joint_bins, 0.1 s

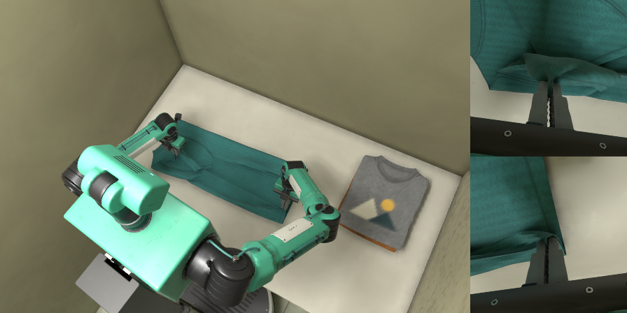R joints 53 15 -104 57 -93 71 -141, 481 -120 43, -42 -4 -90, 9 -100 1, 2. L joints -3 34 -13 97 35 -91 20, 410 390 116, -11 -1 -99, 10 -99 0, 4. Torso joints 923. Base. Camera 6 -495 1792, 28 35 -89, 58 -80 -13

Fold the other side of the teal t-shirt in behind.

127 125 130 120 131 130 122 12 133 126 126 120 127 129 126 13 128 128 128 128
